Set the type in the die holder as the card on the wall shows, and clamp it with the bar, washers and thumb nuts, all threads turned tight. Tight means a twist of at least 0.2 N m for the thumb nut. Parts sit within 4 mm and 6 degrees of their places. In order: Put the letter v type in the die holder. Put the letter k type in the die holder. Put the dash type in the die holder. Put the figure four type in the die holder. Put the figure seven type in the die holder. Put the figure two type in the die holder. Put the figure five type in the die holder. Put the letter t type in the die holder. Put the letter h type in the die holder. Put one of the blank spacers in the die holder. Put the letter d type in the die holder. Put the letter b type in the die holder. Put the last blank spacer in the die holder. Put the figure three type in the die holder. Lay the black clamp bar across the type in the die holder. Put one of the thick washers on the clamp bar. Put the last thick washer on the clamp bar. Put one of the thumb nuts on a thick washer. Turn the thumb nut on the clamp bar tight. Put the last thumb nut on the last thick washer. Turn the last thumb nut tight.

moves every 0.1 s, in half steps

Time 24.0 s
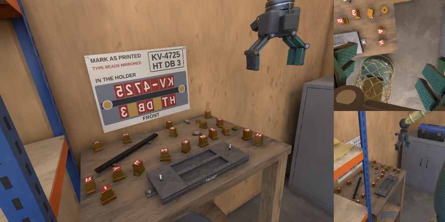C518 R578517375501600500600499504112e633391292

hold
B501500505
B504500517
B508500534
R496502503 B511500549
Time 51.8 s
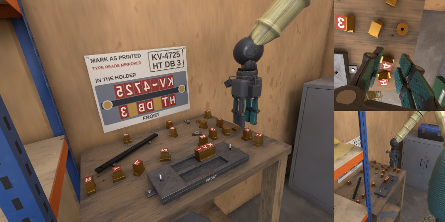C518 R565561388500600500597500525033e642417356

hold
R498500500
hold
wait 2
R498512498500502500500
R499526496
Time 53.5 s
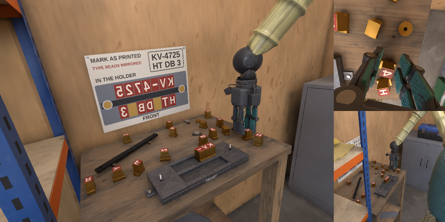C518 R564568387500600500597500524030e637419359

hold
hold
R500498498
R500484498
R500466500
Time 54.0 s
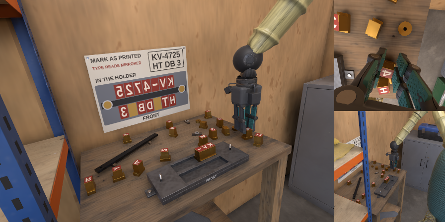C518 R564566387500600500597500524023e638418359

R500450500e529484478
R496444498500498500500e531486478
R485456490500488500500e520490486
R468470480500472500500e502498498
R446480465500452498500e487508510
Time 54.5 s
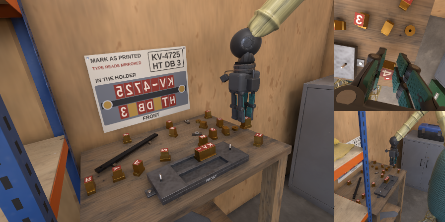C518 R559555385500600500592500539023e643415354

R428484452500434500500
R415486443500422500500
R409486440500416500500e454520528
R403490437500412502500e449528534
R405494437498412502500e443530533
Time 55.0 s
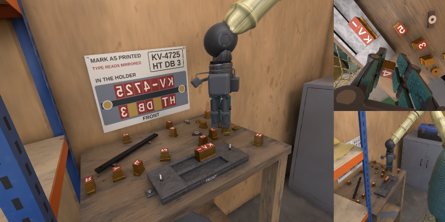C518 R535552369501600501539499592023e631419361

R407498438498414502500e435532532
R407498439500416502500e432534529
R410502444500420502500e430534527
R420506447500426500500e430534523
R439510460500444500500
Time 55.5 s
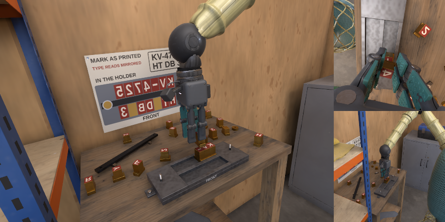C518 R512553354501600501467500594023e612428368

R459512473500464502500
R481508488500482502500
R494502497500494502500
hold
hold
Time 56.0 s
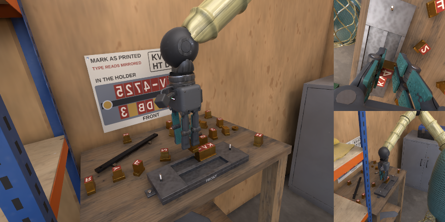C518 R508554351500600501455499589023e607430370

R500516500
R500532500
R502536500
R502530500e489516509
R502520500
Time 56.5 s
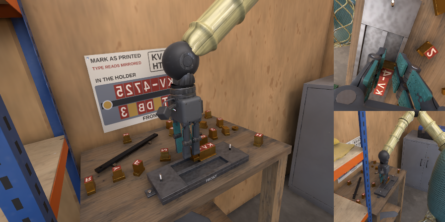C518 R508562351500600500455500589023e604433371

R502514500
R502512500
R502510500
R502510502
R502508502
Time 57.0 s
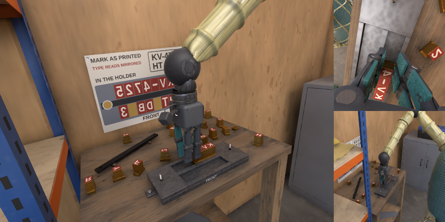C518 R509565352500600500455500590023e603435372

R500504502
hold
hold
R500504502500500500510
hold
hold
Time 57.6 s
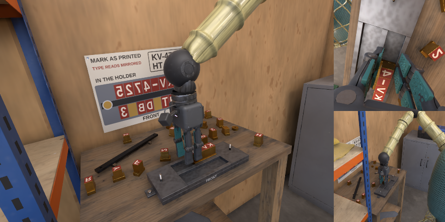C518 R509566352500600500455500590034e602435373

hold
R500486498
R500464498
R503456508500504500500
R509468521500512502500e534494500
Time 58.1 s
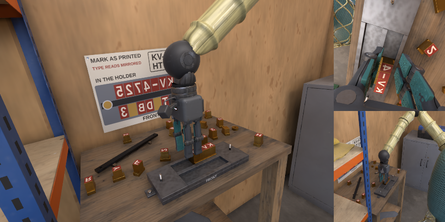C518 R509560352500600500457500590033e605432371

R514482544498524504500
R523488570497536508500
R529490586497544510500
R534490595499548510500e570506507
R535492603501552510500e566506505
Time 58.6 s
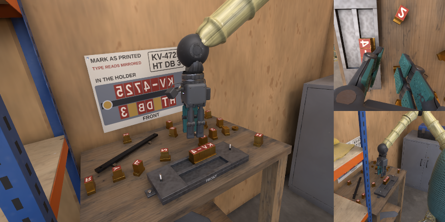C518 R516556372493600499489500599033e621433373

R535494605501554510500
R535494603501552510500
R535496601503552510500e543498496
R535498601505552511500e533498494
R535500601507552509500e523494493
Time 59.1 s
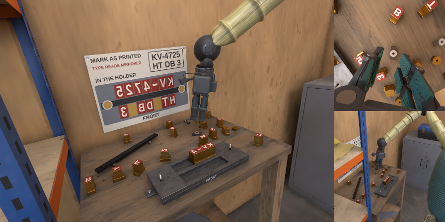C518 R526555400484598506539501592033e635434372

R535500603507552509500
R535502603507552509500
R535504601509552507500
R535506603509554507500e478488495
R533508599509552505500e474492499
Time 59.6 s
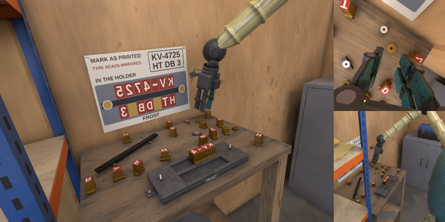C518 R536556429482596521578501562033e635432371

R532510593510548503500e466494500
R526512578510538503500e462494499
R517512555508528501500e464496499
R508510529504518501500e474498501
R502506512
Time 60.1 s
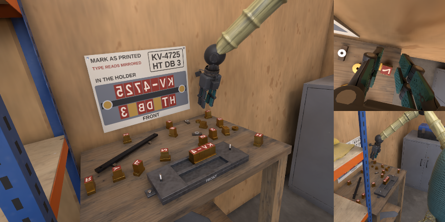C518 R543559447488594532594500534033e628432372

hold
hold
hold
hold
R501514496
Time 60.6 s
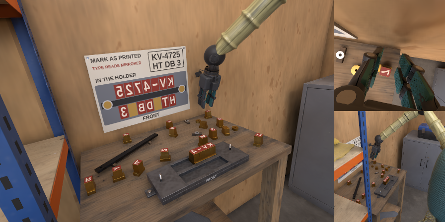C518 R543559447488594532594500534033e627432372

R501528494
R501532494
R501528496
R501518496
R498510498
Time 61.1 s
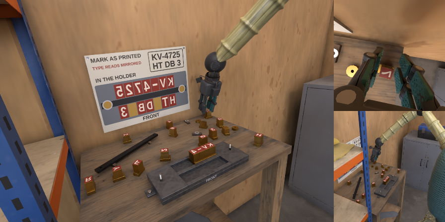C518 R544566446488594532594500534033e624434373

R500506500
R500502500
hold
hold
hold
R500500498500500500466
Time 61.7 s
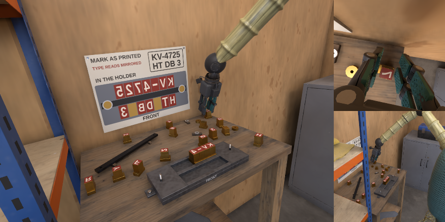C518 R543567446488594532594500534033e623434373

hold
hold
hold
R500496500
R500484500e510496497
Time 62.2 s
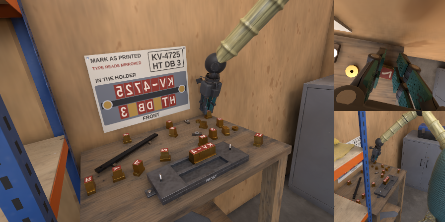C518 R544567446488594532594500534023e624434373

R498466500e517490492
R498450498e522482487
R499442496500498500500e522480483
R492456483500492500500e522482485
R486474466500484500500e521488491
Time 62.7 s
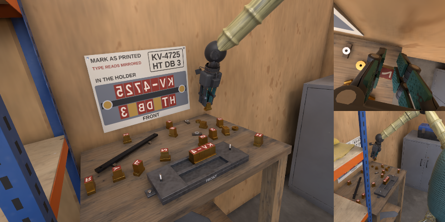C518 R543555444487594532593500538023e629430370

R475484442502470500500e523490491
R466486417500460500500e530492490
R462486402500452500500e533496492
R457484398500448500500e535502496
R457490394498448500500e532508502
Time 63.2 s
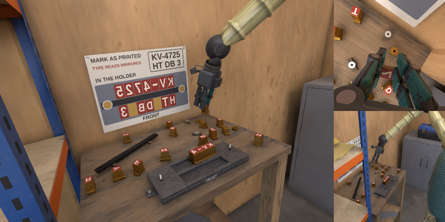C518 R533552420476594525570499572023e636427367

R457492394498448500500e528514506
R457492394498446500500
R457494394498446500500
R457496394500446502500
R458498392500446502500e504526519
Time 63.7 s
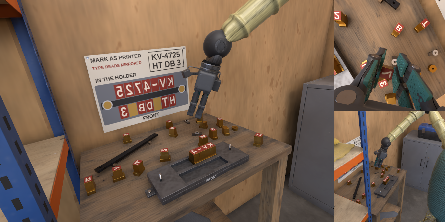C518 R521551391467594510527499596023e639430368

R458498392498446500500e497532524
R457500394498446500500e485530524
R457502394498446500500e477528523
R459502394498448500500e469530524
R461504400498450502500e463528523
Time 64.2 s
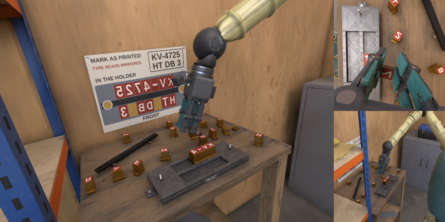C518 R509551363467594493478499597023e634437374

R463506411498454502500e459526521
R473510430498466500500e463524517
R482510453500478500500e472520513
R491506477500488500500e485512508
R497502494
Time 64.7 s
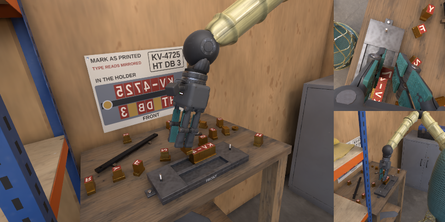C518 R504553349470594485456500590023e626441377

hold
hold
R500516500
R502534500
R502536502
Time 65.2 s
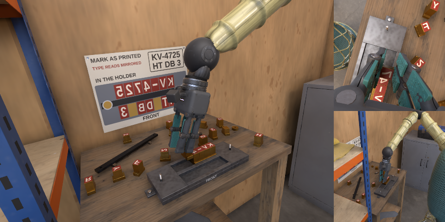C518 R504558349470594485456500590023e624442378

R502528502
R502520500
R502514498
R502512500
R502512502
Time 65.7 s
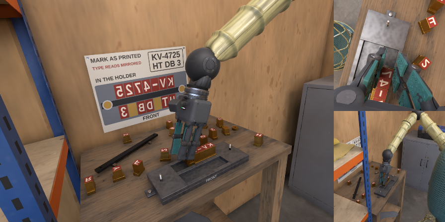C518 R505563349470594485456500590023e622444379

R502510502
R500508502e501510506
R500504502e501508504
Re502502500
hold
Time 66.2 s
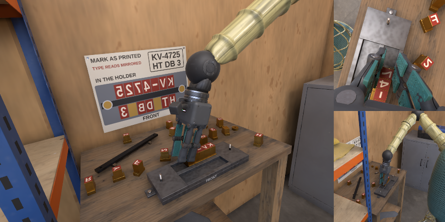C518 R505565350470594485456500590023e622446380

hold
R500502502502500500510
hold
hold
hold
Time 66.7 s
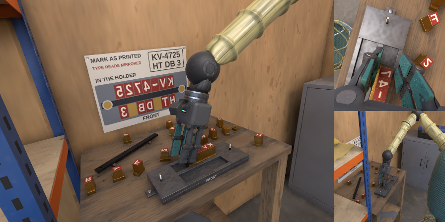C518 R505565350470594485456500590033e621446380

R500494498
R500474498
R500454500500502500500
R498460504500512498500
R491476507501528496500
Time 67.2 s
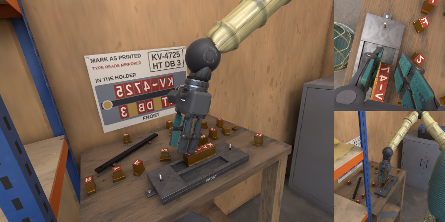C518 R505557351470595488462500592033e624441377

R484490514501548492500e457436460
R483494520502564488500e433420443
R481496524502576486500e415414428
R481498526500582486500e405422423
R480500528498586486500e405438427
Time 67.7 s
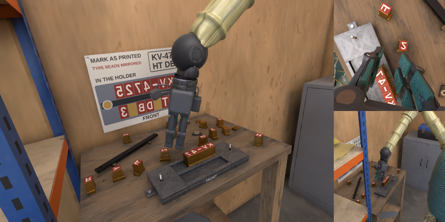C518 R500556357478598505527501596033e605421362

R480502528496586485500e409456438
R481504526494586487500e418474449
R481506526491584489500e427486460
R479508525489584491500e437498474
R481510526489584493500e444506483
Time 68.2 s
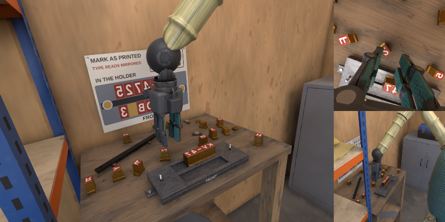C518 R494558364495600508588501547033e584415350

R481512524489580494500e455512490
R483512522488572496500e464514495
R488514515490554497500e474512501
R491514511494536499500e480510501
R493510505498518500500e490506501
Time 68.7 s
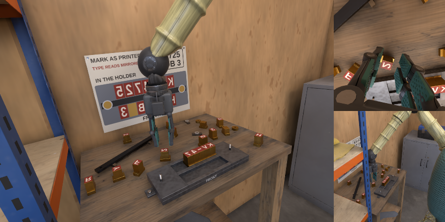C518 R491561369500600500600500496033e575418349

Re498502500
hold
hold
hold
hold
R500512498
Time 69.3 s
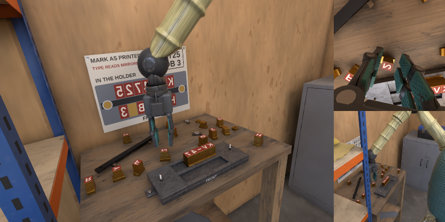C518 R491562369500600500600500495033e574419349

R500526498500498500500
R500530498
R500524500
R500516498
R500510498
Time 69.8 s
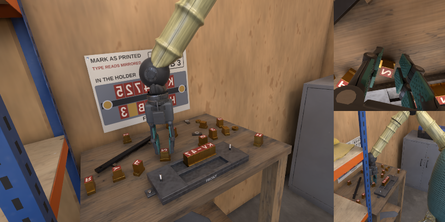C518 R491568369500600500600500496033e571422350

hold
hold
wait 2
R500500500500500500466
hold
hold
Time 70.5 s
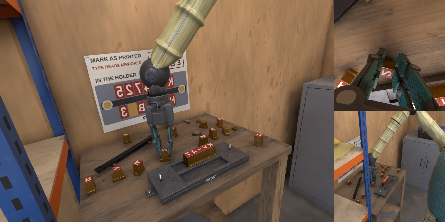C518 R491568369500600500600500496023e571422350

hold
R500496500
R500482500
R500466500
R500452498
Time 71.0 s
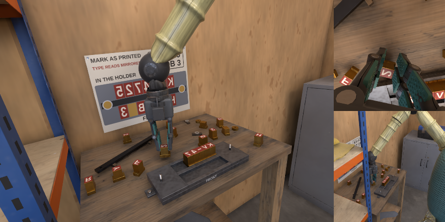C518 R491564369500600500600500496023e572420349

R500446498500496500500e533478496
R501456494500486500500
R503476490500474500500
R506486483500454500500
R509486477500436500500e541512529
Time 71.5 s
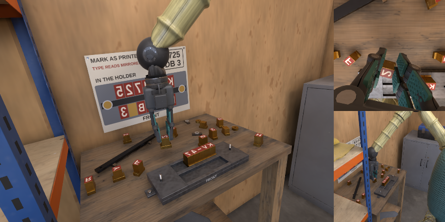C518 R492555366500600501597500524023e580417350

R512486471500424500500
R512490469498418500500
R510490469498416500500e539524539
R510492469500416500500e539526541
R512494469500414502500
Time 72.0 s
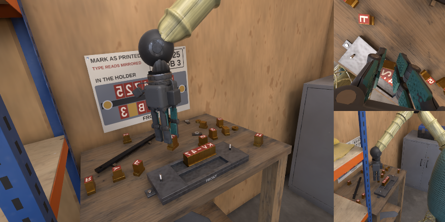C518 R495553357500600501552499585023e591422359

R512496469498416500500
R512498469500416500500e526532532
R512500469500416500500e526534532
R512502469500422500500e520532529
R510502473500430500500e515528526
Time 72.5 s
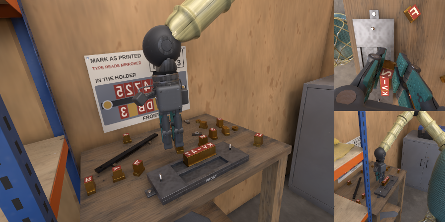C518 R498553349500600501478499597023e598430368

R507506479498446500500
R504508486498464500500
R501506494500482500500
R500502498
hold
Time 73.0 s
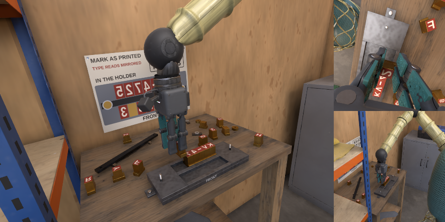C518 R499554347500600500456500590023e599434371

hold
R500516498
R500532498
R502534500
R504528502e493516507
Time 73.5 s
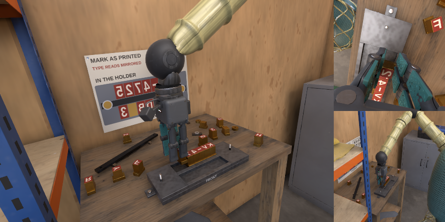C518 R499561347500600500456500590023e597435371

R504520501
R502514500
R500512500
R500512500
R502510502
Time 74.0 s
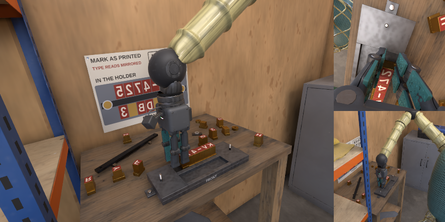C518 R500565347500600500456500590023e595438373

R502508502
hold
hold
R500502500500500500510
hold
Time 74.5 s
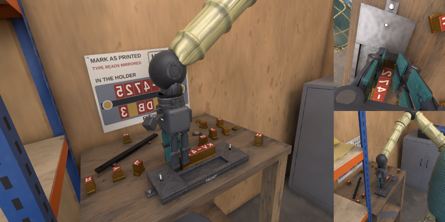C518 R500566347500600500456500590030e595438373

hold
hold
R500494500
R500476500
R502458500500498500500e521486497
